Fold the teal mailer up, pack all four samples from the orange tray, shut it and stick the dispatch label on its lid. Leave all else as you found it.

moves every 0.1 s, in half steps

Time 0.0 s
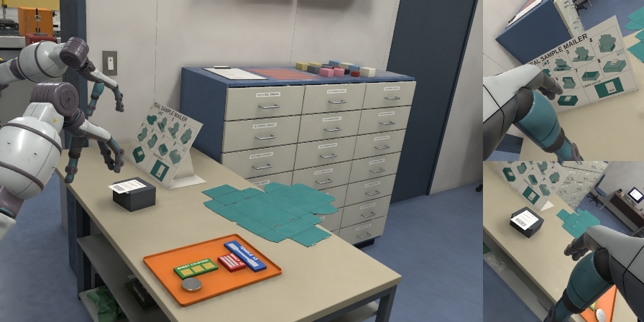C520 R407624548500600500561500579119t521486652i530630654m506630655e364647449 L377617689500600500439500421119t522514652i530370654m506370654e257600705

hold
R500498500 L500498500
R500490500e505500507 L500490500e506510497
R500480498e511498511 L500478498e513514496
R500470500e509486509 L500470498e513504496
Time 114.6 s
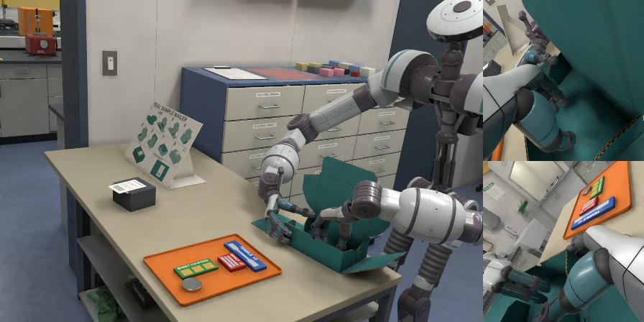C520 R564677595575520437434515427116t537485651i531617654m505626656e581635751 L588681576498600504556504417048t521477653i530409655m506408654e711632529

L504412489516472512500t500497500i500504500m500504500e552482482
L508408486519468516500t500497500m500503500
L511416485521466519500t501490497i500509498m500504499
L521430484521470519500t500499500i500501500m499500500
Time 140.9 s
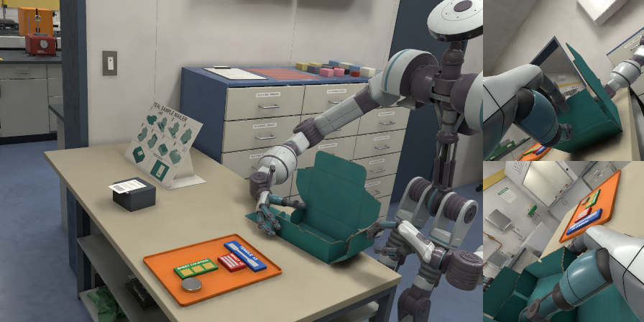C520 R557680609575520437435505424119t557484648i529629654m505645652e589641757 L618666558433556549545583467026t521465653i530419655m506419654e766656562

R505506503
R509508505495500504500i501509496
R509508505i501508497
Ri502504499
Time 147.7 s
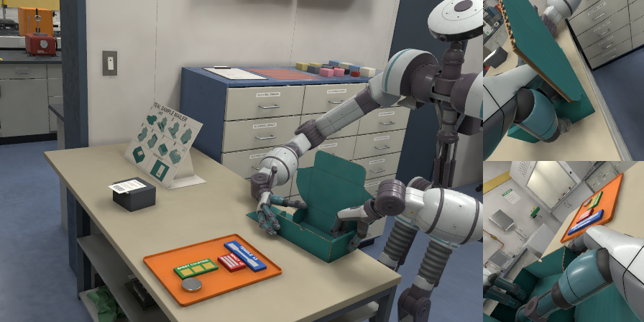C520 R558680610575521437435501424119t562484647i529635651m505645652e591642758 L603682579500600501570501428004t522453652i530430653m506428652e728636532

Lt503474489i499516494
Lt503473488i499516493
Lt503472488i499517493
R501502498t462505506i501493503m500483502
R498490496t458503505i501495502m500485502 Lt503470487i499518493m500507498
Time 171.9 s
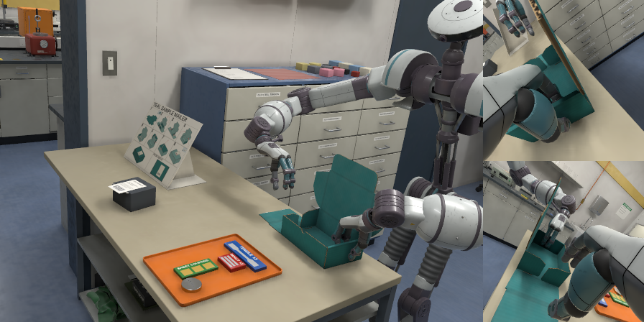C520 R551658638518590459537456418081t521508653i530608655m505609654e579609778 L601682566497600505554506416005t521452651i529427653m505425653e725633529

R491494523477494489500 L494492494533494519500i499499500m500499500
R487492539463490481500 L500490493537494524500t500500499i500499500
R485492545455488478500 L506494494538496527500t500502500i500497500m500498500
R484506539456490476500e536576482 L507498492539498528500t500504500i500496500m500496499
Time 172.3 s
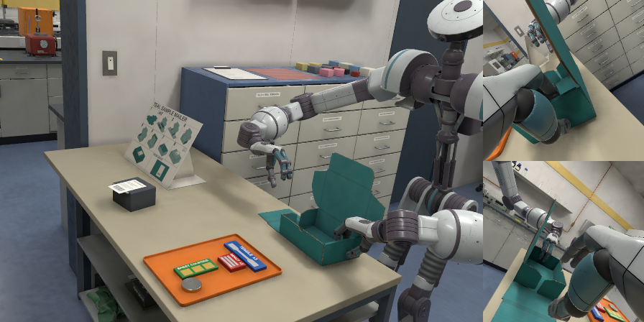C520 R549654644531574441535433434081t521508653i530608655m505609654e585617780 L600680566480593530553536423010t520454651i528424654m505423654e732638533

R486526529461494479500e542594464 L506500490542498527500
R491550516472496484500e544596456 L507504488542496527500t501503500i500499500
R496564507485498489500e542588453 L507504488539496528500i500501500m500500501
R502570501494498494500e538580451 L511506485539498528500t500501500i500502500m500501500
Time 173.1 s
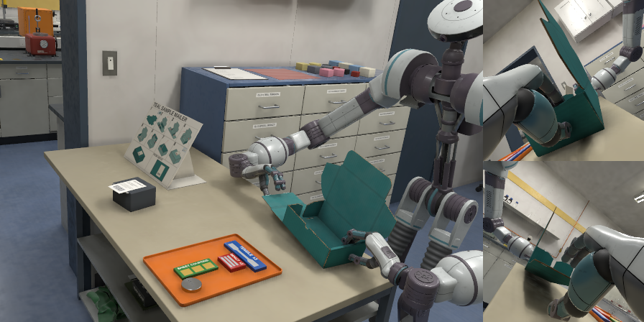C520 R547673648542554427527416453081t521508653i530608655m505609654e598644766 L602678562449553568532585458019t520460652i528422654m505420654e736657553

Lm500502500
Lt501496499i500503499
Lm500502499
R501504498500500500500 Lt501495499
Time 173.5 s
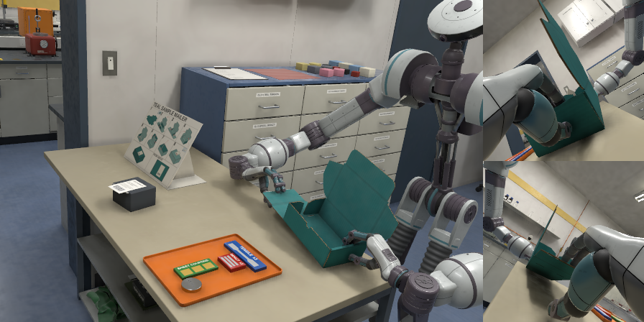C520 R547674648542554427527416453081t521508653i530608655m505609654e598645765 L603678562448550569530586460018t520460652i528422654m505420654e735658554

Li500503499
R500502500 Lt501495498
Lt501494498i499504499
hold
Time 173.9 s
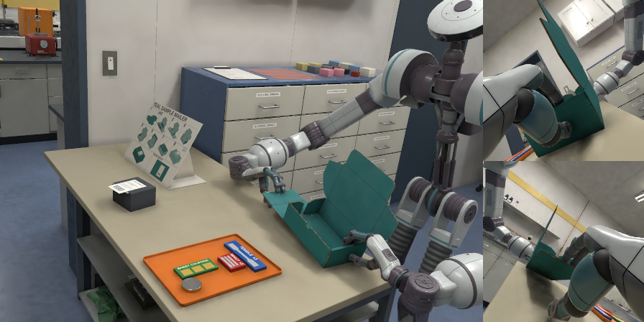C520 R547674648542554427527416453081t521508653i530608655m505609654e598645765 L603678562449550569530586459017t520459651i528423653m505420654e735658554

hold
R514500480 Lt501493498
R526500460 L500500500498500499500
R531500451 L498500503489500491500i501504499
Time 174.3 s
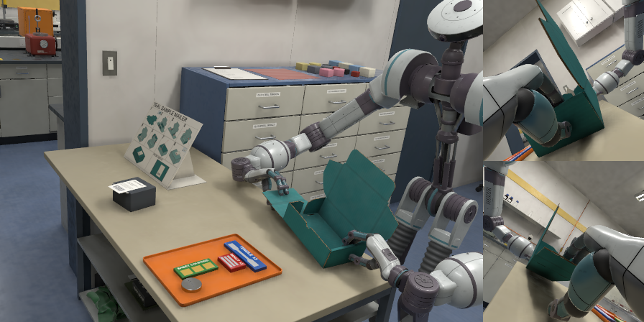C520 R551674643542554427527416453081t521508653i530608655m505609654e599646764 L602678562449552568531585458016t520459651i527423653m505421653e735658553

R527498458e503508490 L494498510478502482500t501493498
R516498477 L490496517464504474500
R506500494 L489498519459504471500
L493502512472500481500t501494499
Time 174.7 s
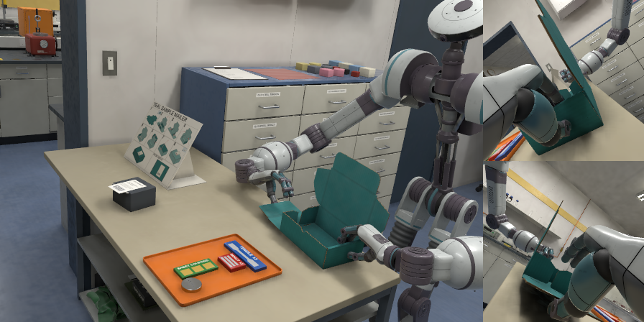C520 R554674638542554427527416453081t521507653i530608655m505609654e599647762 L601678565463576553544565438013t521456650i528424653m505421653e737649544

hold
L500502500498500499500
Lt501497499
hold
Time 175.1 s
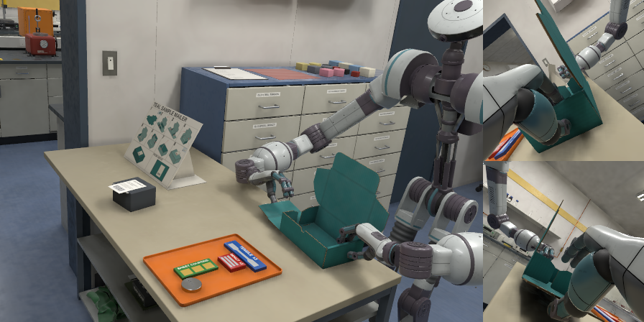C520 R554674638542554427527416453081t521507653i530608655m505609654e599647763 L601679565464578551545563437012t521454650i528424653m505421653e737647542

Lt501498499i500502499m501500499
hold
hold
R499500502 Lt501499500
Li499502500m499501500
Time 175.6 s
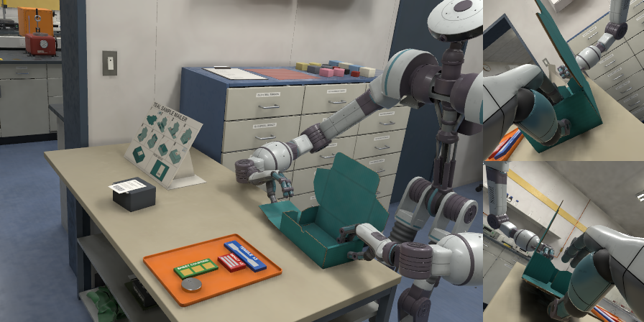C520 R554674638542554427527416453081t521507653i530608655m505609654e599647763 L601679565464578552545563437012t521455650i528424653m506420653e737648542

hold
Lt501500500m499501501
hold
L498498503489500491500t501508501i501497500m501496501e500480479
L493496508469498477500t501511502i501495501m501495501
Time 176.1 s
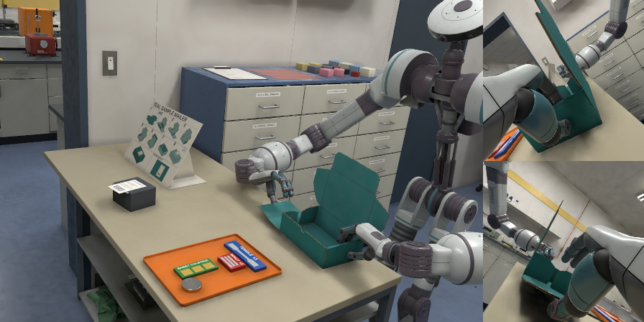C520 R554674639542554427527416453081t521507653i530608655m505609654e599647763 L601679565466580549547560435015t521457651i528423653m505420654e737646541

R500498500 L491484507457498470500t501512503i502493502
L494470503457498470500t500506502i502496501m500499500
L493454500466496475500
L490438501479492485500
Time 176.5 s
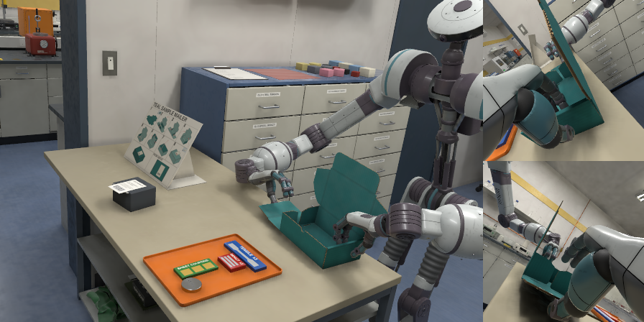C520 R554674639542554427527416453081t521507653i530608655m505609654e599647763 L600674565484596523558528423030t522468653i530417655m506416654e732633529

L489436503490492494500
L487450506494494494500
L480470514496498495500
L468486527495502497500e456496500
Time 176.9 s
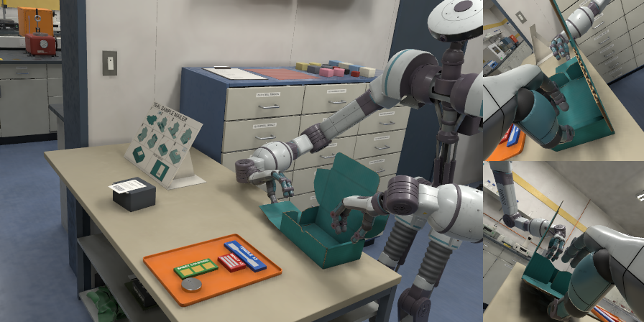C520 R554674638542554427527416453081t521507653i530608655m505609654e599647763 L597663566488598516562520424030t522467653i530417655m505417654e727629526

L458498540495508497500
L450500550496512495500
L453506549494516494500
L463510536493518496500
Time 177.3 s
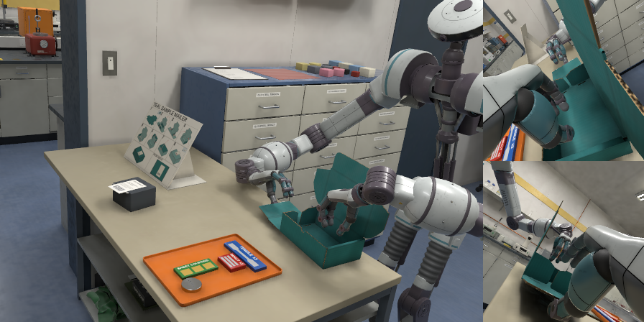C520 R554674639542554427527416453081t521507653i530608655m505609654e599647763 L587663575492599513556515419030t522467653i530417655m505417654e712631528

L477524524492518498500
L486546515492520498500
L489558510495520497500
R500500500 L490564508495518497500
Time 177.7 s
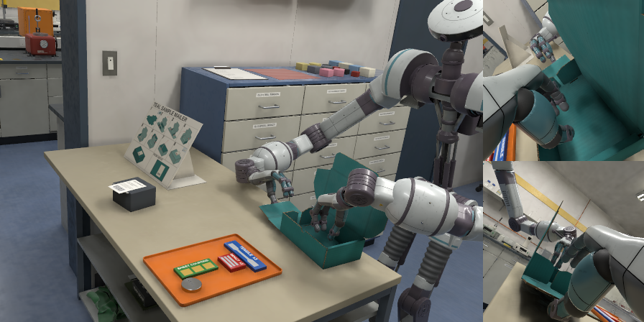C520 R554674638542554427527416453081t521507653i530608655m505609654e599647763 L583672579496600509544509411030t522467653i530417655m505417654e702633532

L493558505493512496500
L497548505492506498500
L499536502494502499500
L501530503495500497500
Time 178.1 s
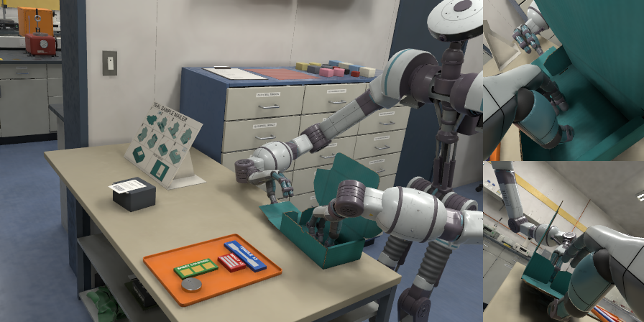C520 R554674639542554427527416453081t521507653i530608655m505609654e599647763 L582683579499600504538504408030t522467653i530417655m505417654e699635535

L499526502494500499500
L499526502494500499500
L501526503t499500500
L502526501498500499500t498500500
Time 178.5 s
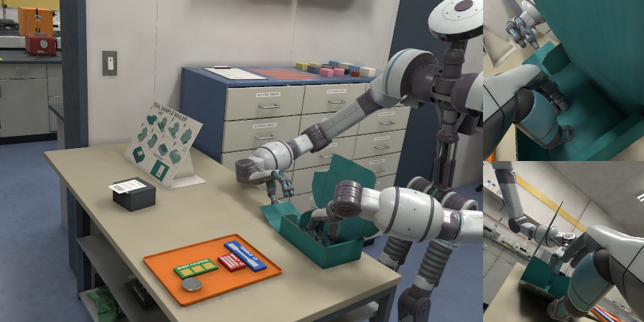C520 R554674639542554427527416453081t521507653i530608655m505609654e600647763 L582685580500600500539500408030t523468653i530418654m505417654e698635535

hold
Lt498499500i500498501
hold
R495490493t501501500
